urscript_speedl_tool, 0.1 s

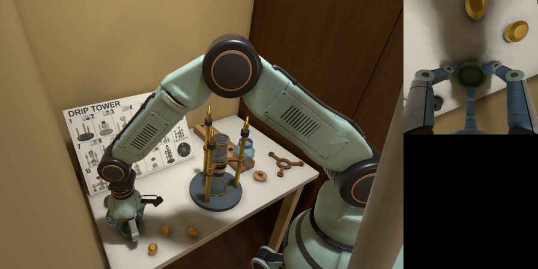R -186 640 438, 0 100 0, -50 0 -86, 52, tips 0 -34 146, 30 18 147, -29 17 147. Base. Camera 659, 2 56 83, 100 -4 0

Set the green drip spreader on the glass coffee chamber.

speedl(in_tool([0.003, -0.008, -0.029, 0.00, 0.00, 0.00]), a=5)
rq_move(188)
set_thumb([0.000, 0.000, 0.000])
set_index([0.000, 0.000, 0.000])
set_middle([0.000, 0.000, 0.000])
set_base([0.000, 0.000, 0.00])
